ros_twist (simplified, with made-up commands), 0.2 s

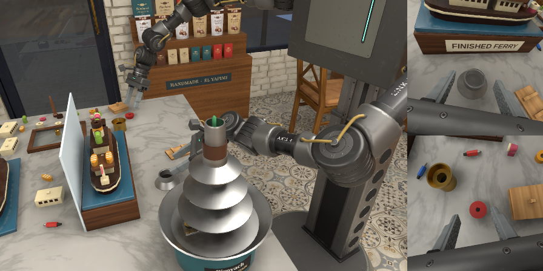R 548 -642 68, 47 13 -87, 26 -96 -1, 55. L 568 -137 79, 71 -40 -58, -50 -87 0, 69. Base. Camera 833 530 615, -41 -75 -53, -87 49 -2

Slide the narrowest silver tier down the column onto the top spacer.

right_twist: {linear: {x: 0.001, y: -0.009, z: 0.002}, angular: {x: 0.00, y: 0.00, z: 0.00}}
right_gripper: {position: 0.055}
left_twist: {linear: {x: 0.000, y: 0.000, z: 0.000}, angular: {x: 0.00, y: 0.00, z: 0.00}}
left_gripper: {position: 0.069}
cmd_vel: {linear: {x: 0.000, y: 0.000}, angular: {z: 0.00}}
